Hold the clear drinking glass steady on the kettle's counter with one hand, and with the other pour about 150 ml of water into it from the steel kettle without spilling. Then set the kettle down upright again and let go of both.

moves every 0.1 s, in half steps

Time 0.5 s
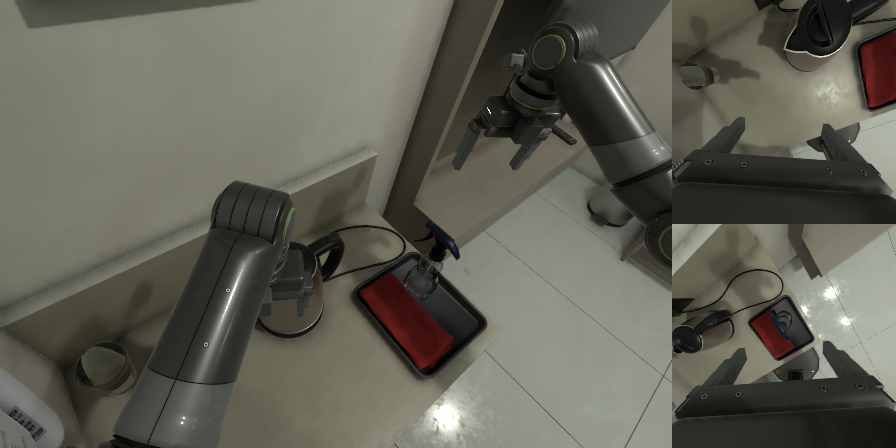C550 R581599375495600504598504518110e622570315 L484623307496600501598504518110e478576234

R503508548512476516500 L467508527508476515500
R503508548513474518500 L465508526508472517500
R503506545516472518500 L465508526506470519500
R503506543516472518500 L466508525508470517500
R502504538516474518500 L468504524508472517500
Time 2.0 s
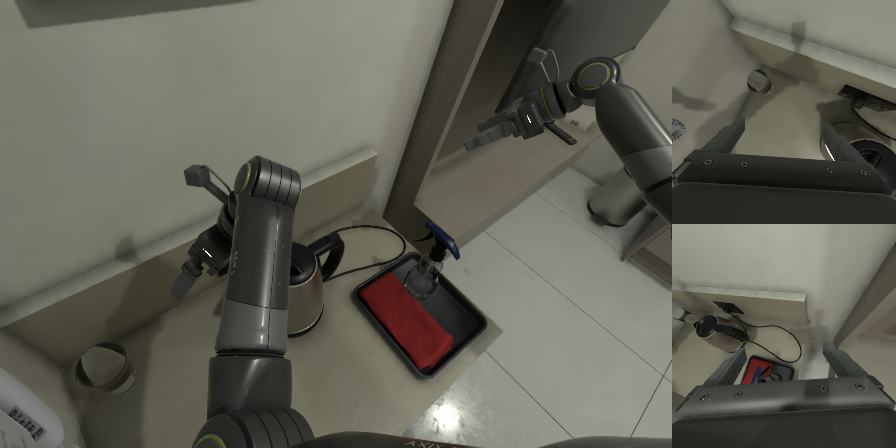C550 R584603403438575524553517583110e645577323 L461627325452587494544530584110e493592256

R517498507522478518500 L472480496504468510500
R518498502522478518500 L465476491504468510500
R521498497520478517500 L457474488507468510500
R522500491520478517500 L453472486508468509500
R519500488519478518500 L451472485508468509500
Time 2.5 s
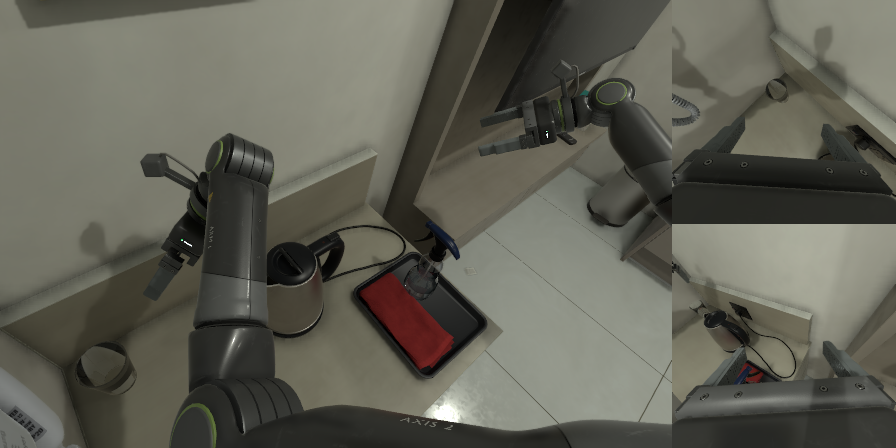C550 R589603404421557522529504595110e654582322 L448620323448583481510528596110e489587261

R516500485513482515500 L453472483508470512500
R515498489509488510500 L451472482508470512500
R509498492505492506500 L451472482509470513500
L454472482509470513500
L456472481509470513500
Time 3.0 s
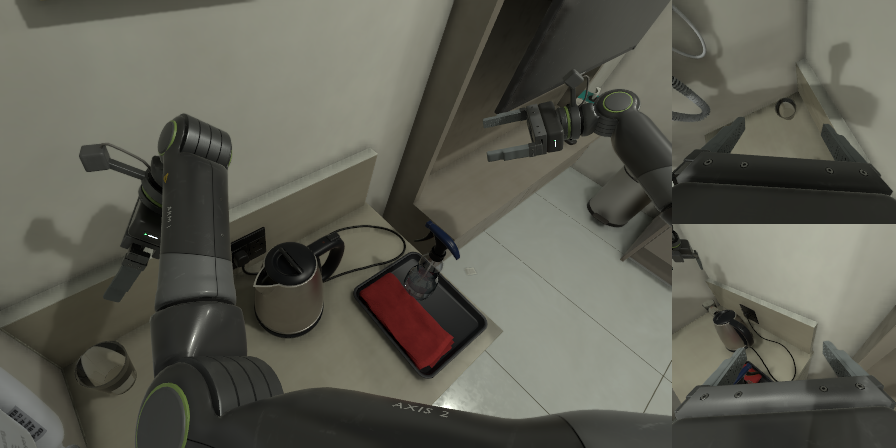C550 R591604402415550518521500598110e658584321 L434613318445579472478519596110e484580263

L457472479511470515500
L459472478511472515500
L459470478511472515500
L460470477509472516500
L464474475508474515500
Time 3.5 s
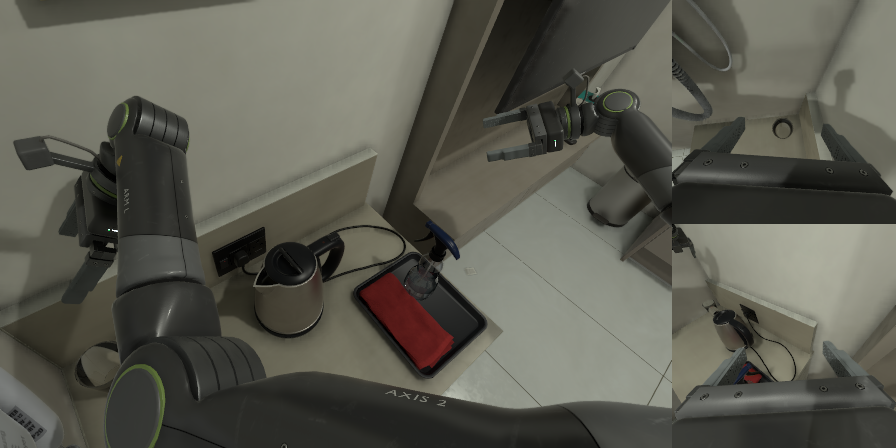C550 R591604402415550518521500598110e658584321 L422606313444574463450506587110e481574265

L473478479508478512500
L482482486505486509500
L492490491501492504500
L500496494501498501500
hold
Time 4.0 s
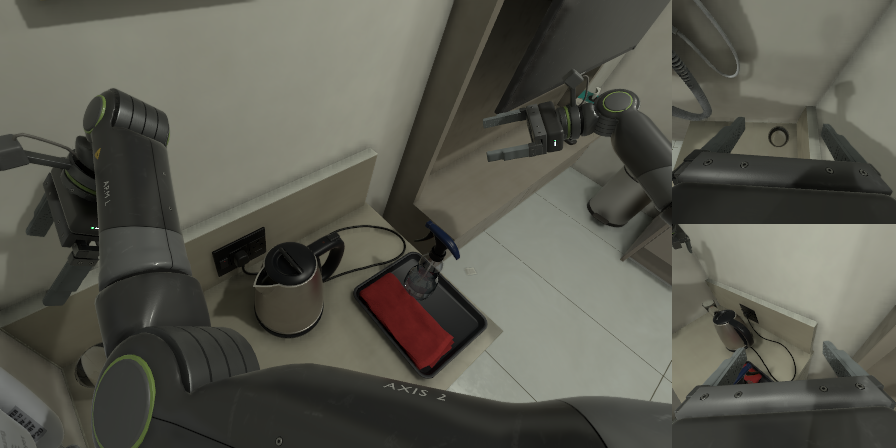C550 R591604402415550518521500598110e658584321 L418603311444572460442500581110e480571266

hold
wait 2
L503496497
R503496495 L506494495
R505496493
hold
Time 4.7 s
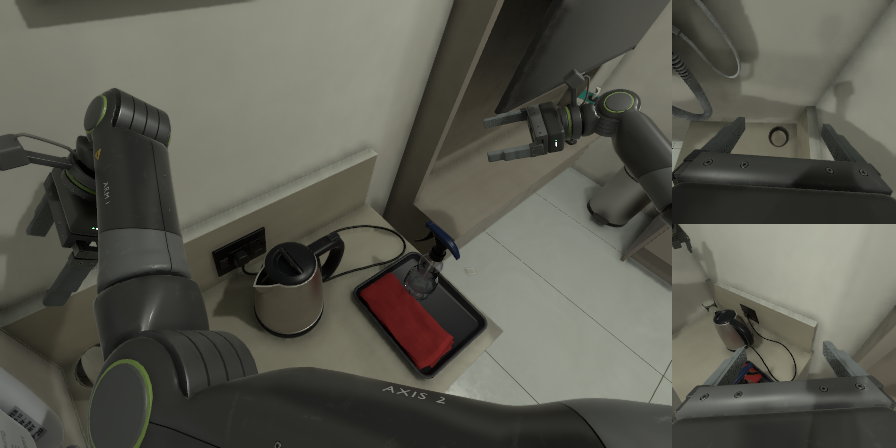C550 R591604402415550518521500598110e658584321 L418603310444572460442500582110e479571265

hold
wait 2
R502502496 L503502497
R502508496e497506505 L503508497e505512512
R502518496e497516505 L504516496e505522512
R503526497e497522505 L503524497e505530512
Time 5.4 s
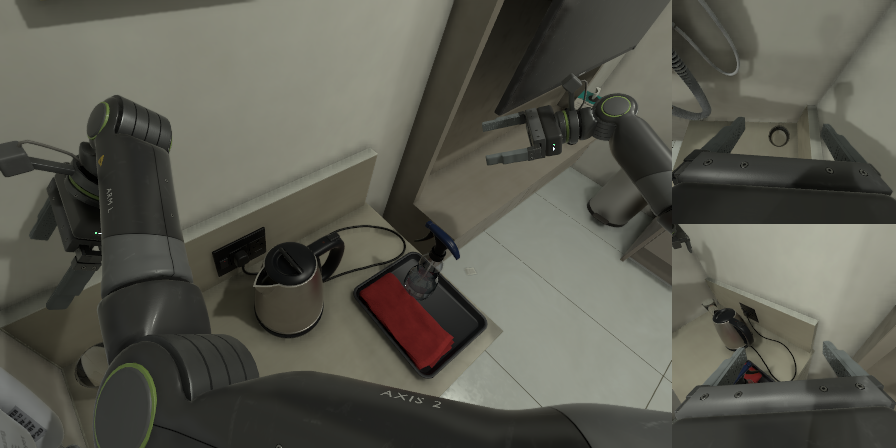C550 R591606402415550518521500598110e658587321 L418606310444572460442500582110e479574265

R503532497e497528505 L503532497e505536512
R503540497e497534505 L503540497e505542512
R503546497e496536504 L503548497e507546510
R503548497e496536504 L503548497e508546512
R502544496e496534504 L504542496e505544512
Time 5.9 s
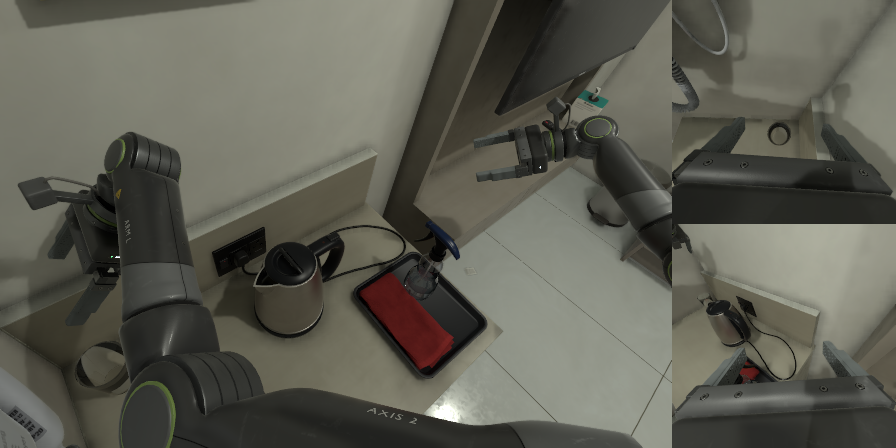C550 R591617402415550518521500598110e658598321 L418617310444573460442500582110e480585265

R502540496e497534505 L504538496e504542510
R503538497e497534505 L503538497e505542512
R503538497e497534505 L503538497e505542512
R503538497e497534505 L503538497e505542512
R503536497e498534504 L503536497e504540510
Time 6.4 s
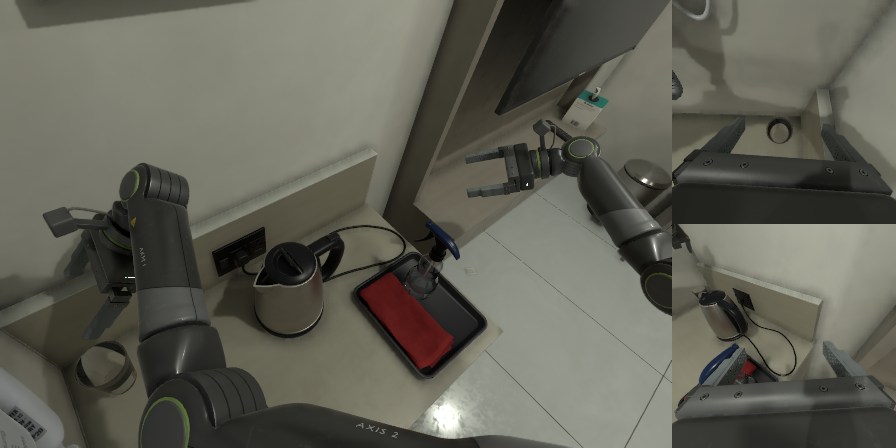C550 R591629402415550518521500598110e658609321 L418629310444572460442500582110e480597265

R502538496e498534504 L503536497e504540510
R502536496e497534505 L503534497e504540510
R503540497e497536505 L502538496e504542510
R503542497e498536504 L503540497e504544510
R503538497e498536504 L503538497e504542510
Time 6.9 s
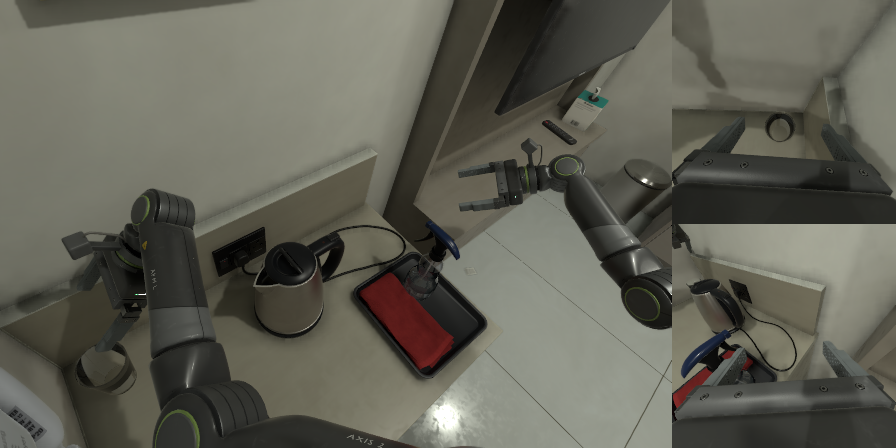C550 R591642402415550518521500598110e658621321 L418641310444572460442500582110e480609265

R502538496e498534504 L503538497e504542510
R503538497e497534505 L503538497e505542512
R503540497e497534505 L503540497e505542512
R503538497e498534504 L503538497e504542510
R500538497e498534504 L503536497e504542510
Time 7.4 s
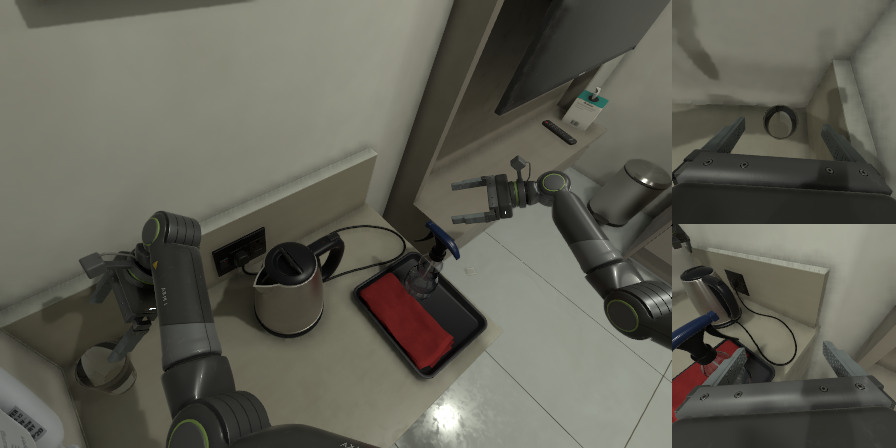C550 R591653402415550518521500598110e658633321 L418653310444572460442500582110e480620265

R502540496e498536504 L502538496e504542510
R503536497e498534504 L502536496e504542510
R503538497e498534504 L503538497e504542510
R501538499e498534504 L503538497e504542510
R501538499e498536504 L503538497e504542510
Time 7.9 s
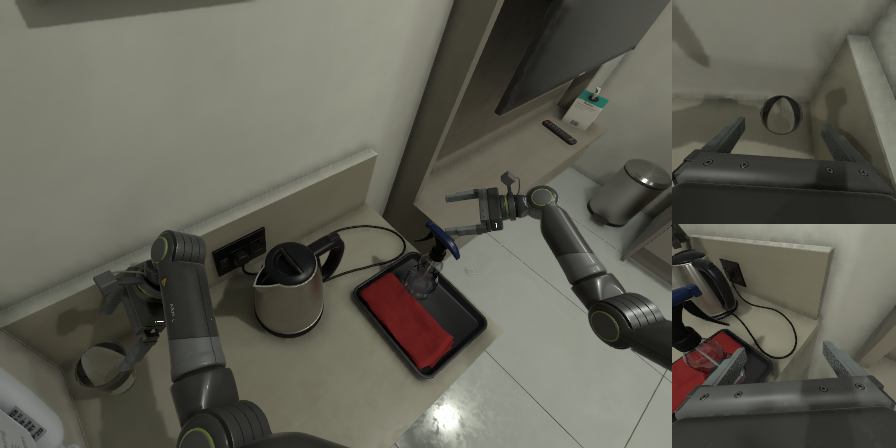C550 R591665402415550518521500598110e658644321 L418665310444572460442500582110e480632265

R502536496e498536504 L503536497e504542510
R502532496e498534504 L503530497e504538510
R503524497e498530504 L503522497e501532510
R501514499e498518504 L501514499e502522509
R503506497 L501506499
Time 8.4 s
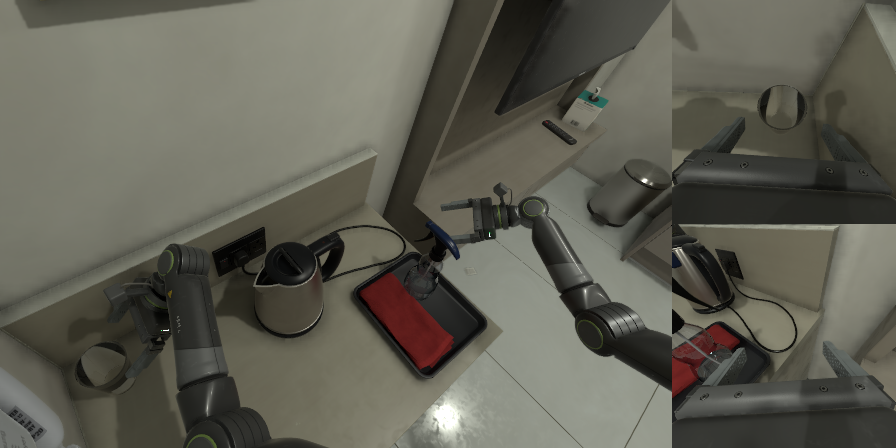C550 R591673402415550518521500598110e658654321 L418673310444572460442500582110e479641265

hold
hold
hold
R501500499 L502500496
L499504493501502499500
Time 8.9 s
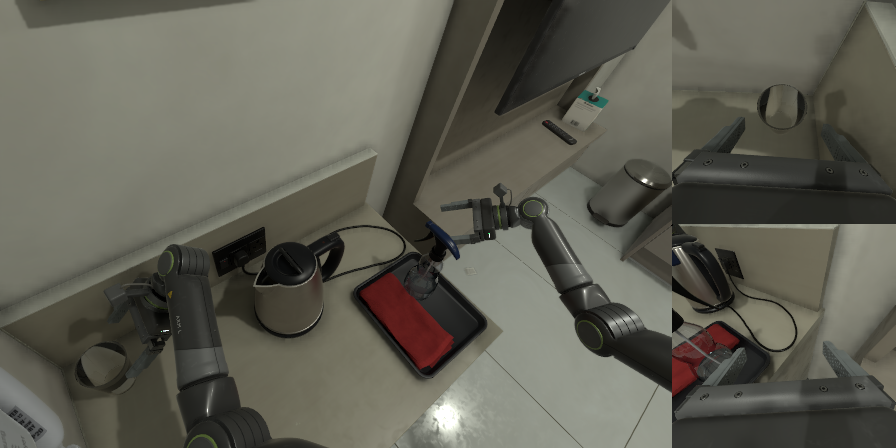C550 R591673402415550518521500598110e658654321 L418673310444572460442500582110e479641265

L496508490503506495500
L490516482508510488500
L484526476509514484500
L482534474511516482500
L483538475511516482500
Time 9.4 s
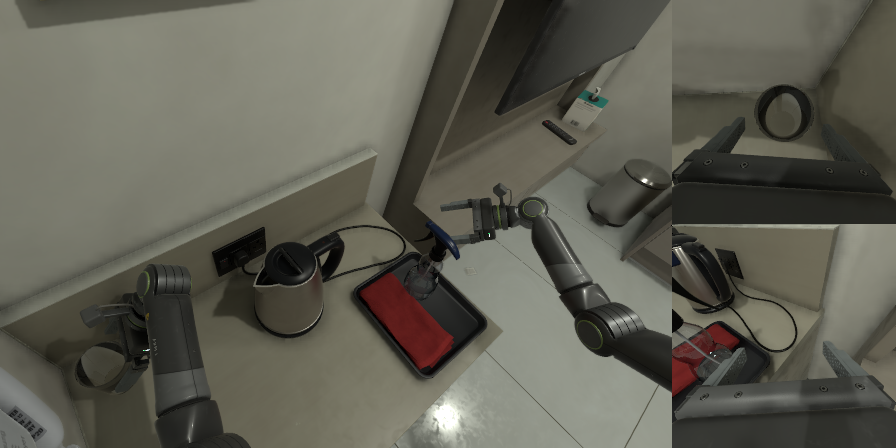C550 R591673402415550518521500598110e658654321 L414680306449581471452501587110e475638256

L484540482508514488500
L485540486506510492500
L489534491503506495500
L495522494502504496500
L500510497
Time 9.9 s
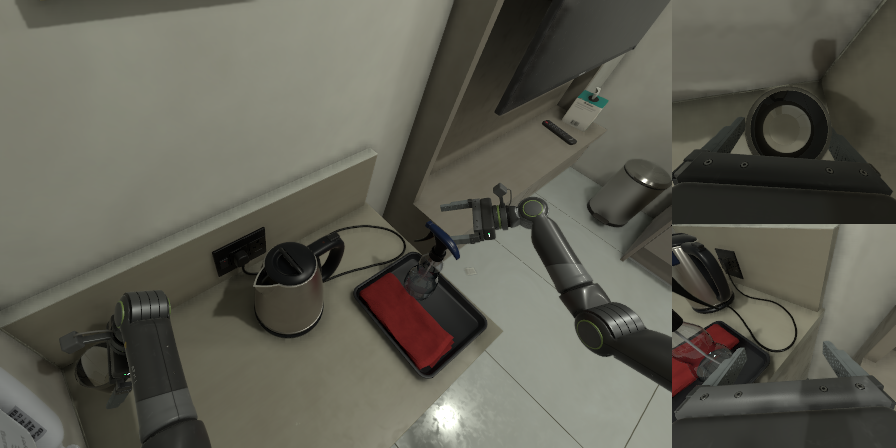C550 R591673402415550518521500598110e658654321 L410690303454586479459501591110e475639252

hold
hold
L502496496501500501462
hold
L501498499500500500500
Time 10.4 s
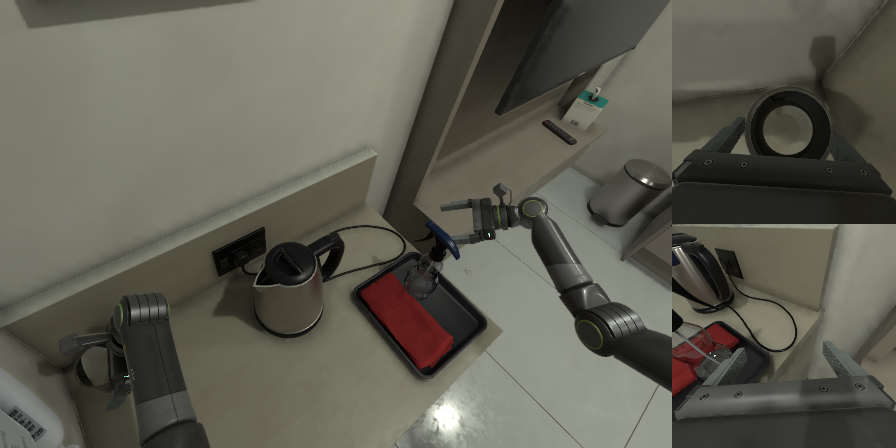C550 R591673402415550518521500598110e658654321 L410690302454586480460500591110e475639251

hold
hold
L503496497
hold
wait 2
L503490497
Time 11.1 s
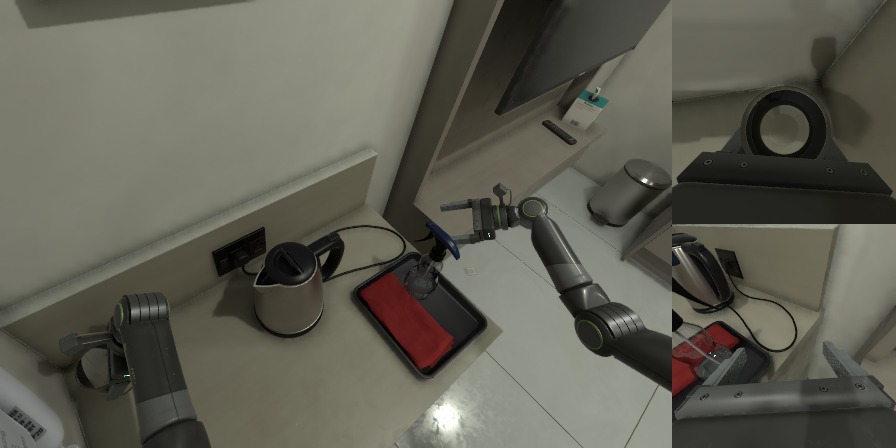C550 R591673402415550518521500598110e658654321 L410690303454587480460500591077e475639251

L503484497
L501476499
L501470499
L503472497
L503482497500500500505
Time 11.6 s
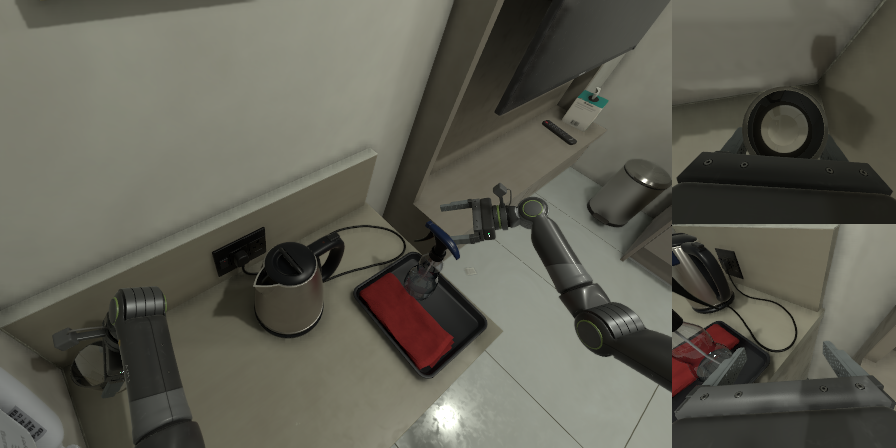C550 R591673402415550518521500598110e658654321 L410685303454587480460500591079e473636250

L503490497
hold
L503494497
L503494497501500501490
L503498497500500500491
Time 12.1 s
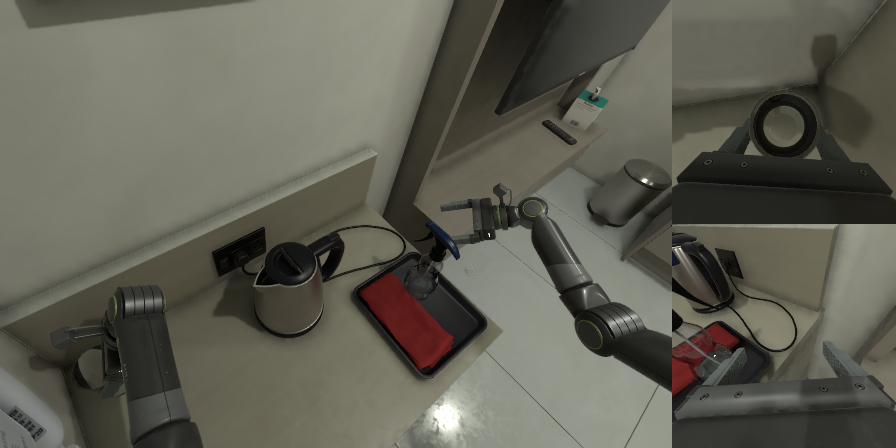C550 R591673402415550518521500598110e658654321 L410684303454587480460500591082e473635250

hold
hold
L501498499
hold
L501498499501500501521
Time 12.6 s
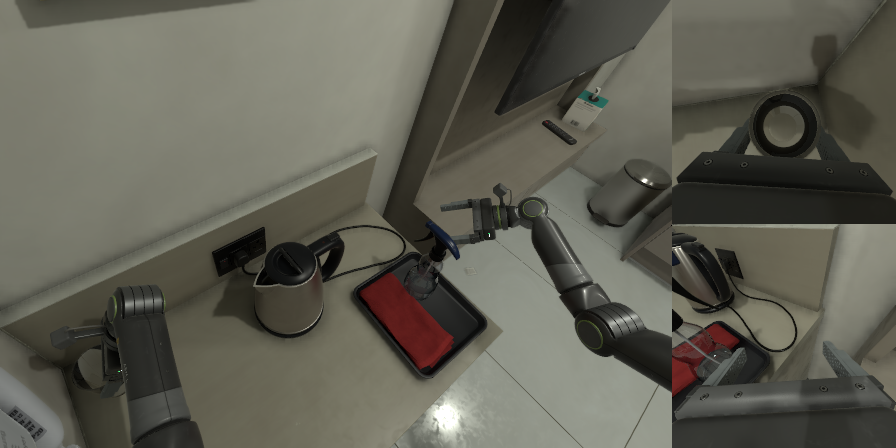C550 R591673402415550518521500598110e658654321 L410684303454587479460501591081e473635251

hold
L503498497500500500500
hold
hold
L502502496
L499508496
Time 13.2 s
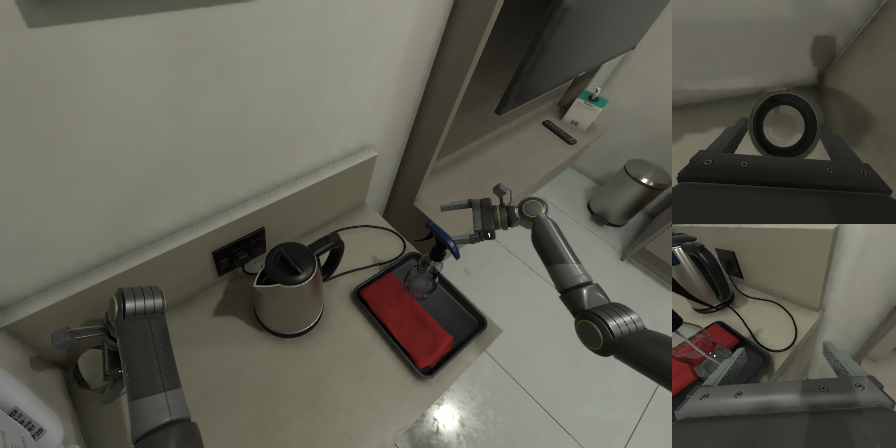C550 R591673402415550518521500598110e658654321 L410685303454587480460500592102e473636250

L496518496499500501500
L496524496500500503500
L499520496500500503500
L499512496
L500504497
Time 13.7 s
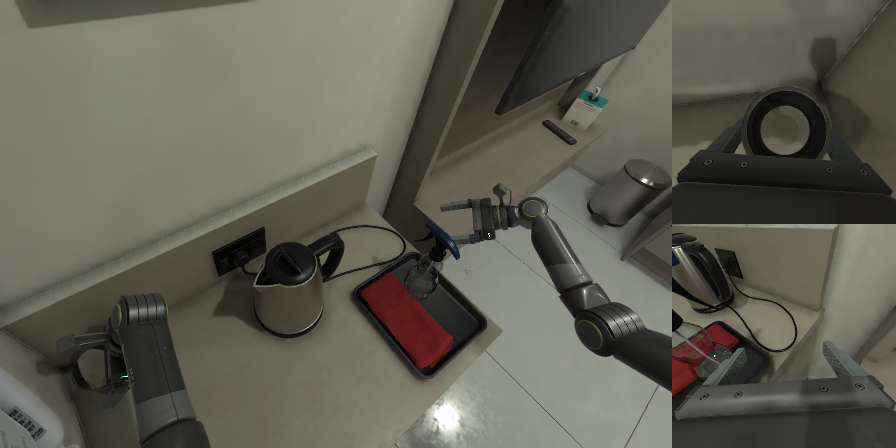C550 R591673402415550518521500598110e658654321 L409690302453586479460500591102e475639252

hold
hold
L503496497500500500472
hold
hold
hold
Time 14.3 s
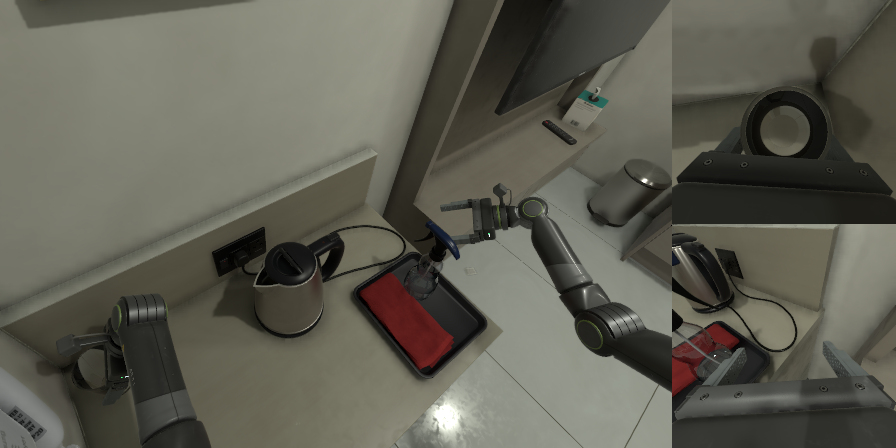C550 R591673402415550518521500598110e658654321 L409690302453586479460501591081e475639252

hold
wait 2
L501494499
L501490499
L501482499
L503476497
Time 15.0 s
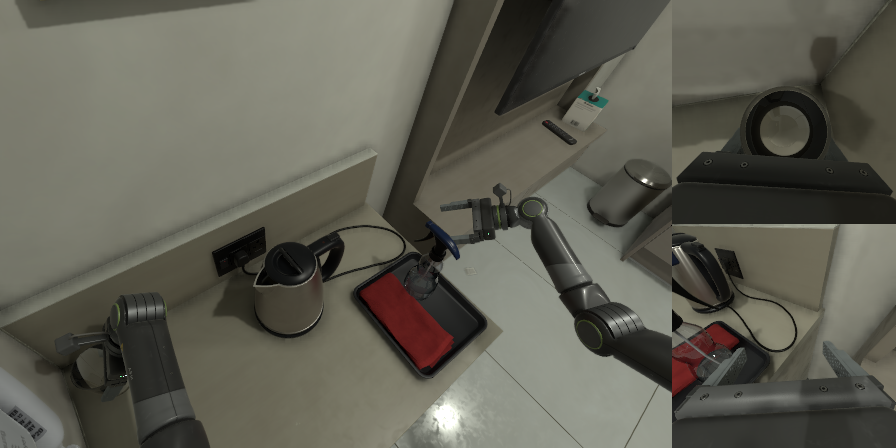C550 R591673402415550518521500598110e658654321 L408689302453586479460501591077e475638252

L503476497
L503476497
L503480497
L503486497
hold
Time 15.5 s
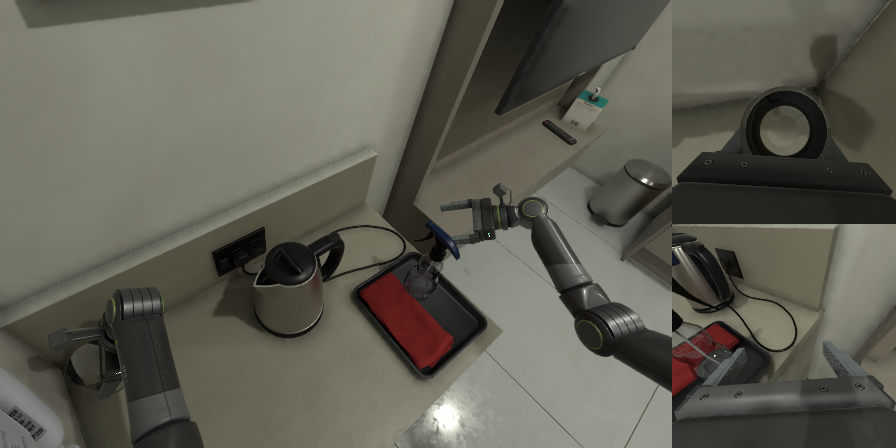C550 R591673402415550518521500598110e658654321 L409685302453586479460500591077e473636251

hold
hold
L508490503
L516484509501502501500
L529472520501504501500
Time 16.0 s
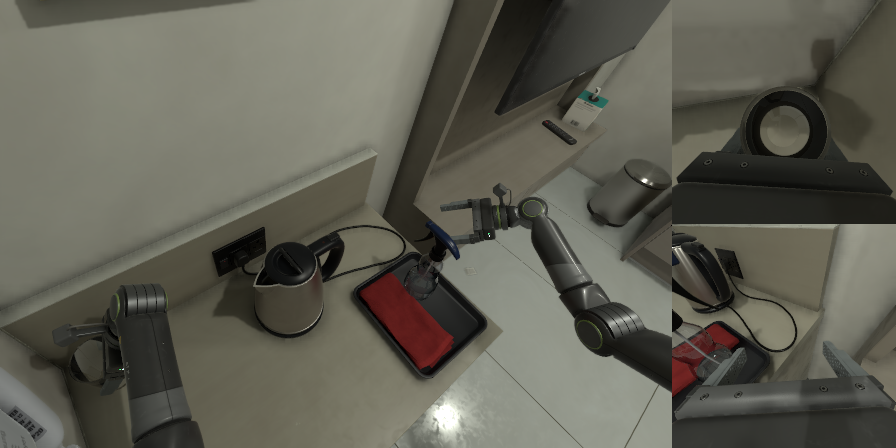C550 R591673402415550518521500598110e658654321 L411683304453586480461500592077e473636251

L540460529500506500500
L549446539500512500500
L557434548500520500500
L560426551500526500500
L558424553500532500500
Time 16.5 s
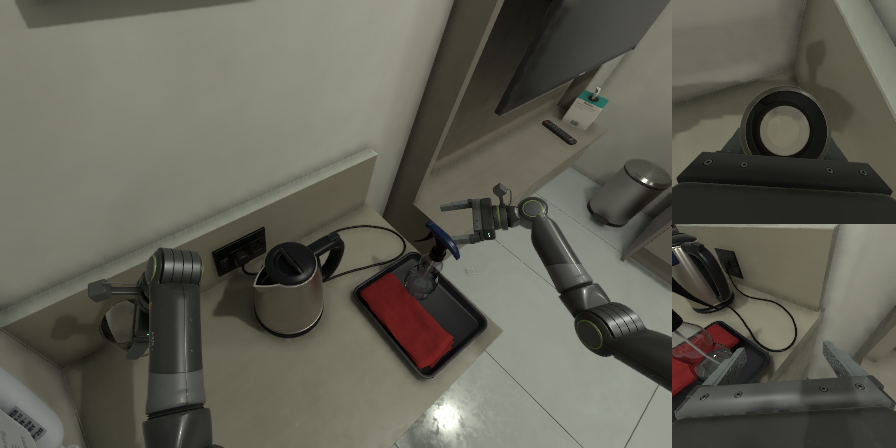C550 R591673402415550518521500598110e658654321 L425666317450586488478500597077e473633253

L551428551500536500500
L548434548500536500500
L546438545500536500500
L544442543500538500500
L545446541500538500500
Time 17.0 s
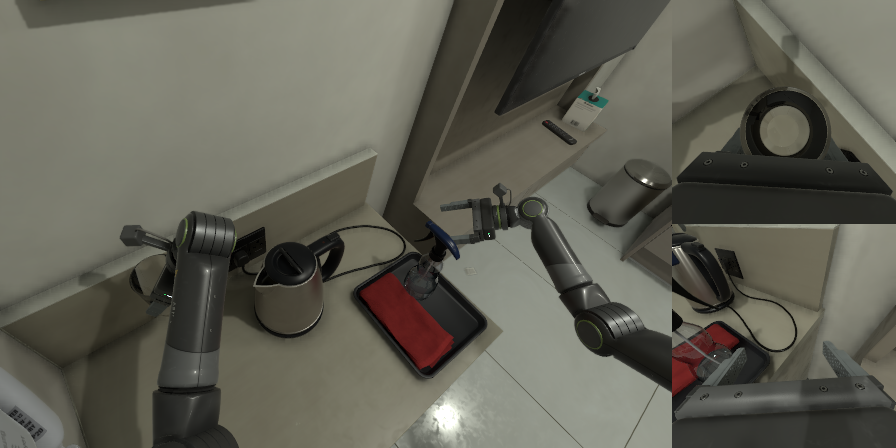C550 R591673402415550518521500598110e658654321 L438650330449586507514500599077e472629258

L545448541501536501500
L545450541501536501500
L545454541500536500500
L546458539500536500500
L547460541500536500500
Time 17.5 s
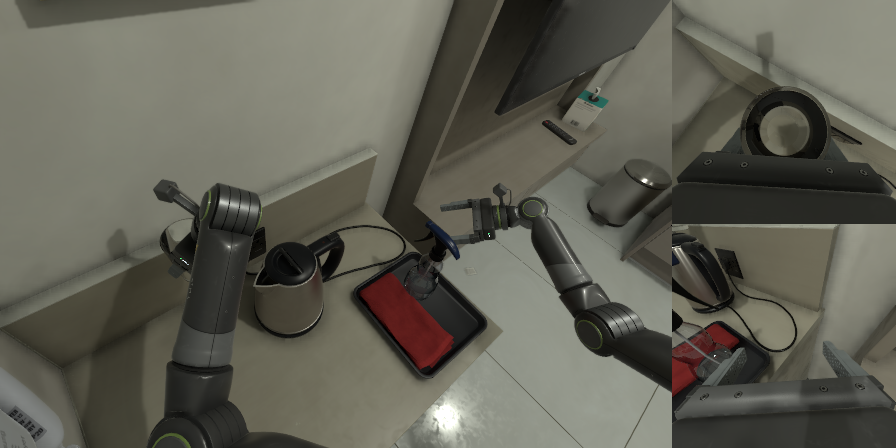C550 R591674402415550518521500598110e658654321 L449639341453586522544501590077e473627264

L550462541500536500500
L553464541501538499500
L553466541501538499500
L555468540500536500500
L557474540501536501500
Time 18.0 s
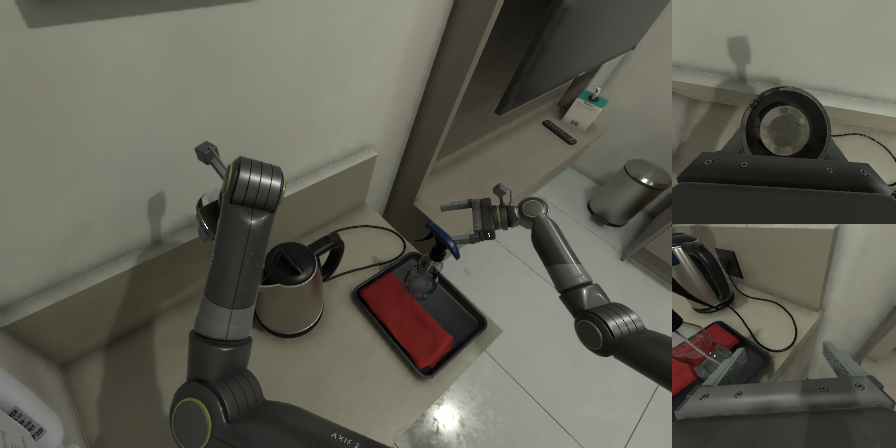C550 R591673402415550518521500598110e658654321 L462630353465586537573500569077e477626275

L559476541501536501500
L560478543500536500500
L564480545500536500500
L566486543501536499500
L567488542501536499500
